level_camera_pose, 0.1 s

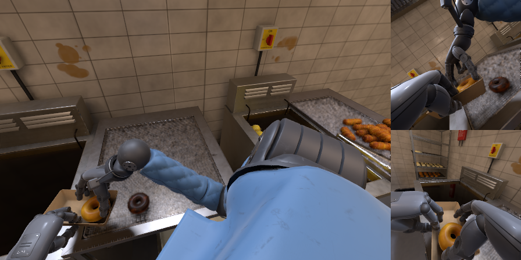R -281 457 245, -25 90 -36, -83 -1 55, 77, tips 17 0 124, 28 93 125, 6 95 125, -13 40 67. L -315 477 194, -2 85 52, 8 52 -85, 0, tips 16 -39 124, 24 -53 125, 6 -55 125, -14 -43 56. Camera 611, 0 63 78, 100 0 0
R430614311475590464417499555077t500500500i500500500m500500500r500500500 L421619299498585552508552415000t500500500i500500500m500500500r500500500

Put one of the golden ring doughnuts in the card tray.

R430608311475590463417500555085t500495500i501503500m500503500 Lt502489496i499508497m500504498
